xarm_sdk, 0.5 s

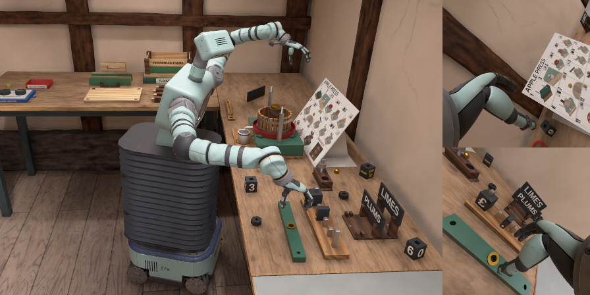R 587 -544 886, 0 0 -100, 97 24 0, 64, tips 13 1 105, 18 77 106, 3 78 105. L 538 359 1112, 33 -9 -94, -91 24 -34, 71, tips 13 3 105, 18 -81 105, 3 -81 105. Base. Camera 561 -1702 1689, -17 87 -47, 98 21 3
right.set_servo_cartesian([587.1, -543.7, 886.4, -179.9, -0.1, 104.0])
right.set_gripper_position(672)
right.move_thumb(12.8, 1.2, 104.6)
right.move_index(18.1, 77.3, 105.7)
right.move_middle(3.1, 77.6, 105.3)
left.set_servo_cartesian([538.3, 358.6, 1111.7, -160.0, -0.3, -104.7])
left.set_gripper_position(752)
left.move_thumb(12.6, 2.8, 104.6)
left.move_index(17.6, -81.0, 105.5)
left.move_middle(3.0, -81.2, 105.4)
base.move(0.0, 0.0, 0.0)

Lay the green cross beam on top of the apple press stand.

right.set_servo_cartesian([587.9, -545.7, 840.6, -179.9, 0.0, 103.9])
right.set_gripper_position(675)
right.move_thumb(12.9, 0.9, 104.6)
right.move_index(18.0, 77.5, 105.7)
right.move_middle(3.2, 77.8, 105.4)
left.set_servo_cartesian([538.2, 358.9, 1111.6, -160.0, -0.4, -104.7])
left.set_gripper_position(755)
left.move_thumb(13.1, 3.2, 104.3)
left.move_index(17.5, -80.5, 105.4)
left.move_middle(3.1, -80.8, 105.4)
